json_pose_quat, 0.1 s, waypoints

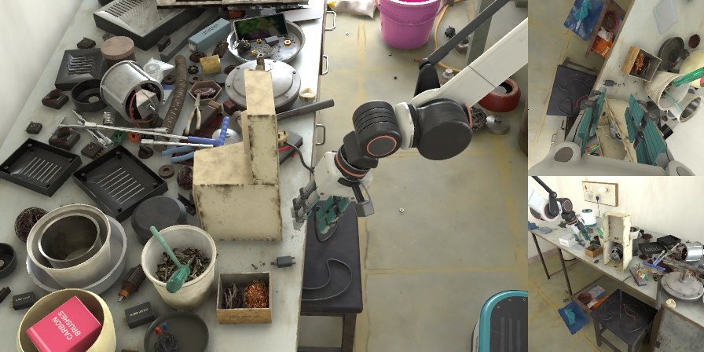R 680 220 184, 41 7 -91, 84 36 41, 44. Camera 526 963 1114, 21 -65 -73, -96 -26 -5
{"arm": {"position": [0.680, 0.220, 0.184], "rotation": [0.155, 0.544, 0.811, 0.148], "gripper": 0.044}}

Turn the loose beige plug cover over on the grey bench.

{"arm": {"position": [0.659, 0.181, 0.179], "rotation": [0.134, 0.479, 0.857, 0.136]}}
